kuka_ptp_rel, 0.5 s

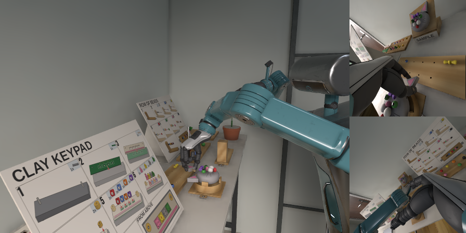R joints 96 52 -16 144 79 -86 149, 478 -127 312, 30 95 -12, 86 -32 -39, 96, tips 15 -12 123, 21 106 124, 4 106 125. L joints 139 -1 -114 78 89 -92 121, 639 33 58, 0 1 -100, -68 -74 0, 13, tips 15 -27 125, 15 -64 126, 7 -44 66. Torso joints 62. Camera 451 915 408, 27 -95 -18, -96 -27 0

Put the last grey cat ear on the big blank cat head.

R: PTP_REL {A1 0.23, A2 0.02, A3 0.09, A4 -0.09, A5 0.19, A6 -0.08, A7 0.00}
L: PTP_REL {A1 -1.38, A2 -0.10, A3 2.11, A4 1.05, A5 -0.68, A6 -2.99, A7 3.68}
L: GRIP(0.0)
L: SET_middle({middle_x 0.0, middle_y -0.2, middle_z -1.3})
SET_torso({t1 -1.0})
